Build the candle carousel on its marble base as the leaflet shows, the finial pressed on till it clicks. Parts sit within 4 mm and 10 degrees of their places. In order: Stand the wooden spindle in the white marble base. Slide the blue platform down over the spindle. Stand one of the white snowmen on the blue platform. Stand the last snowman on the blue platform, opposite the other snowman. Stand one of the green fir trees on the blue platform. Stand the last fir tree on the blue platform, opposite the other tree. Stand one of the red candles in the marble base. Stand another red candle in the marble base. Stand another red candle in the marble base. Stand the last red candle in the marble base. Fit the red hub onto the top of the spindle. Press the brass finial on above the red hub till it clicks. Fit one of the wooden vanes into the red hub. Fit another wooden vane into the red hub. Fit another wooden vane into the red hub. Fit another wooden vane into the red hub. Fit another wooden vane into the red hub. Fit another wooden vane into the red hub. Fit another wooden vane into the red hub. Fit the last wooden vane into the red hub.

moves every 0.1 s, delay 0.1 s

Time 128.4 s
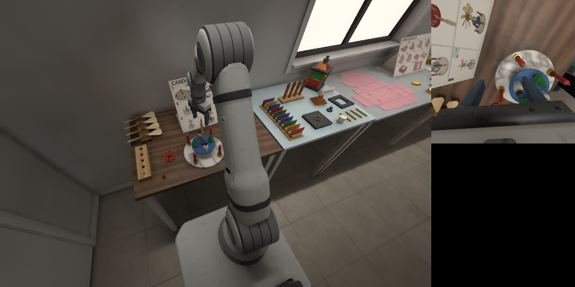C551 R477646405500600500575500434074e504534332

R452519463500502500500
R456524459500502500500
R459529460500502501500
R460533462500502501500
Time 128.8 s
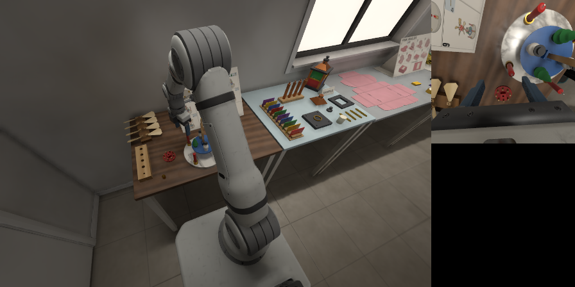C551 R456653390500600500573500432074e493535328

R465535467
R470534474
R478529483
R487522491
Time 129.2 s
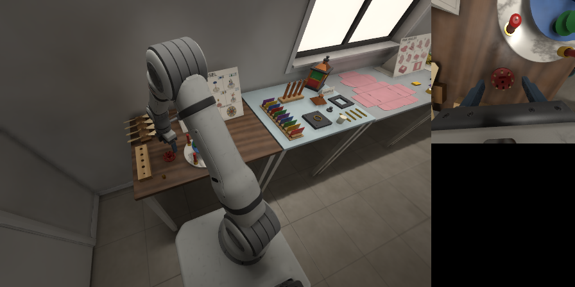C551 R441668375500600500572500430074e481540327

R494514496
R498506499
hold
hold
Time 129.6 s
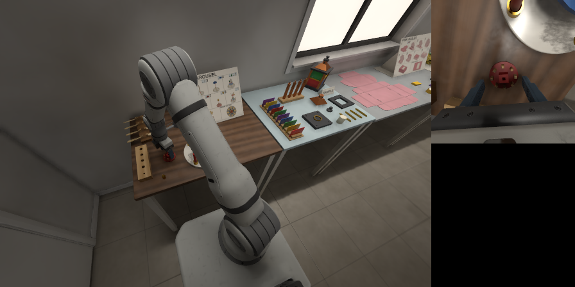C551 R437674373500600500572500430074e477544329

hold
R501507500
R502514499500501501500
R502516499
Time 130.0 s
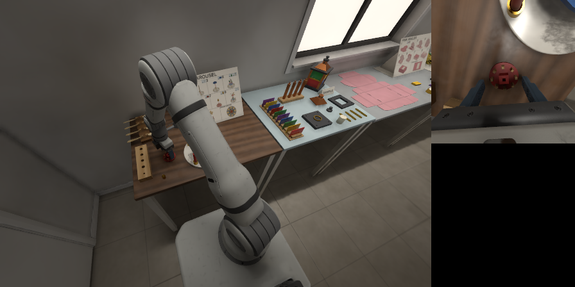C551 R437676373500600500572500430074e477544329

R501512500
R500506500
hold
hold
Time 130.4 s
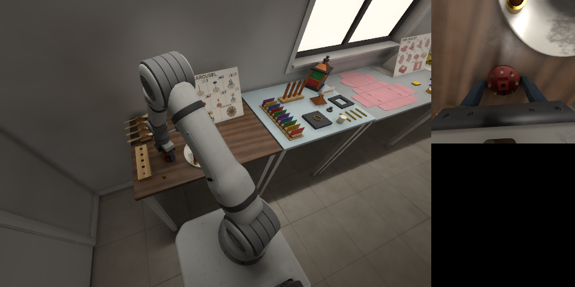C551 R438681373499600500571501430074e475547331

hold
R500500500500500500478
hold
hold
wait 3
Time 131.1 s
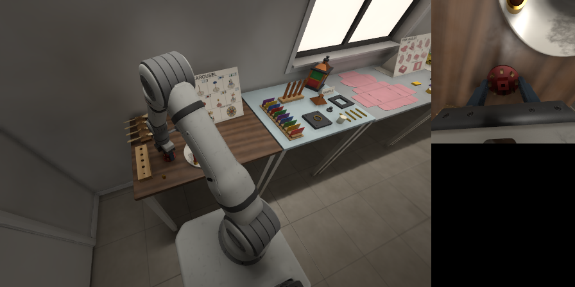C551 R438681373499600500571501430057e475547331

R500496500
R500491499500500500492
R502482499500502500500
R503471500500504500500
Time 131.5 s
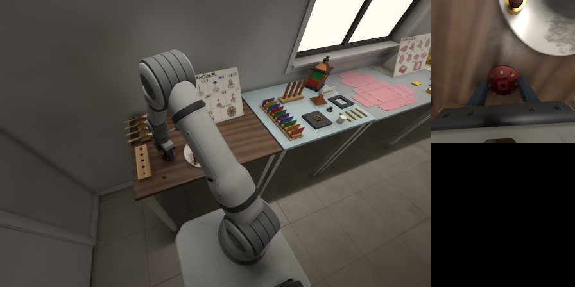C551 R438678373499600500571501429057e476546331

R509459502500507500500
R518451504500510500500
R526447506500512500500
R530447508499512500500
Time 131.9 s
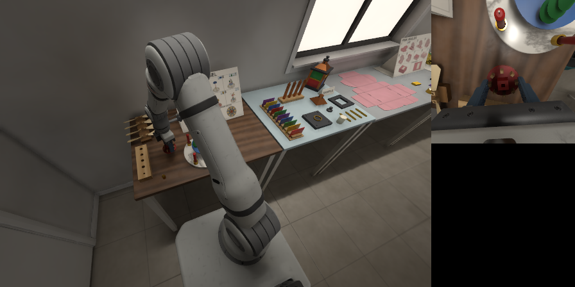C551 R443660374498600500562501421057e484536324

R531448509499511499500
R531448509500511499500
R533449508500510499500
R536450508500510500500
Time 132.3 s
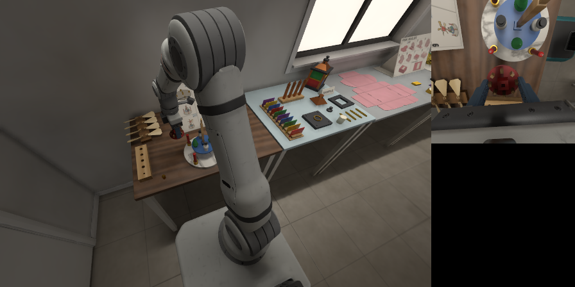C551 R456637378498600500547501412057e498526315

R536455509500509500500
R533461508500507499500
R528470506500504499500
R522480504
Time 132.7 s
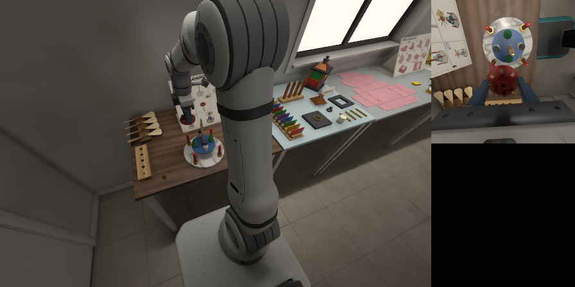C551 R471618382498600500537501407057e509520307

R514489503
R506496502
hold
hold
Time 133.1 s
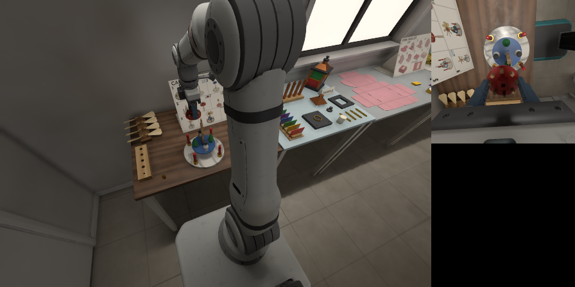C551 R476614383499600500537501407057e512519304

R511502497499500500500
R521504496
R521504496
R513505497500499500500
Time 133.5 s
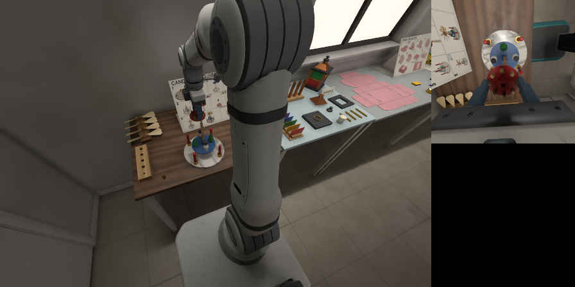C551 R482615382498600499537500407057e513518303

R506506498
R502506500
R501505500
R500506500
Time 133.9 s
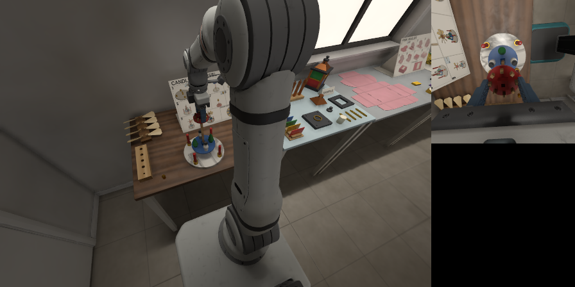C551 R484618381498600499537500407057e514518303

R500506500
R500505500
R500507500
R500510500500501500500
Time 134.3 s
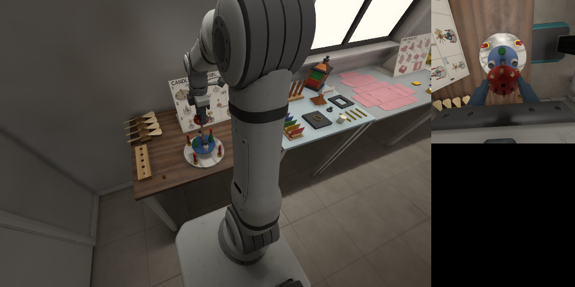C551 R484620381499600499537500407057e514518304

R500511500
R500510500500501500500
R500506499
hold
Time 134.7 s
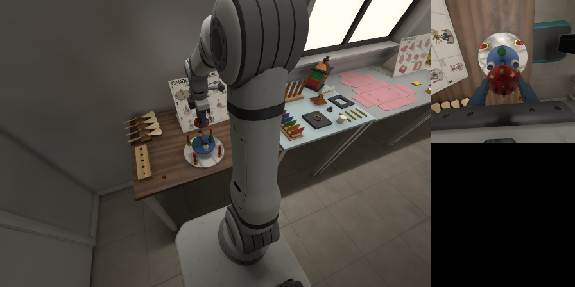C551 R484625381499600499536500407057e513519306

R500500500
hold
R500500500500500500513
hold
hold
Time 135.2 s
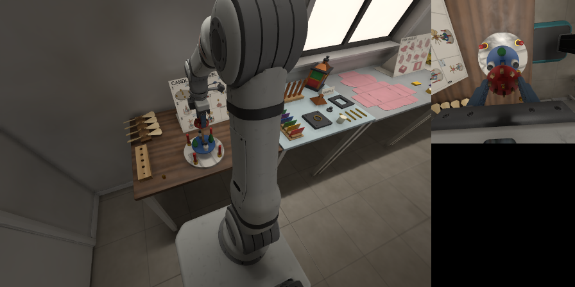C551 R484625381499600499536500407059e513519306

hold
R500498500
R500492500
R498486498
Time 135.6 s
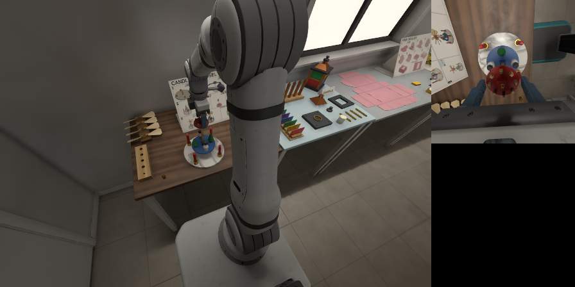C551 R484625381499600499536500407070e513519306

R486488489500501500500
R472495479
R463509472500501499500
R461523468500502500500
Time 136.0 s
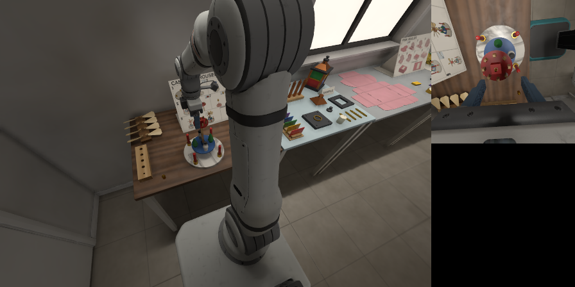C551 R476621375499600499535500406070e513518302

R462534468500502500500
R465539469
R467541471500501500500
R468542472
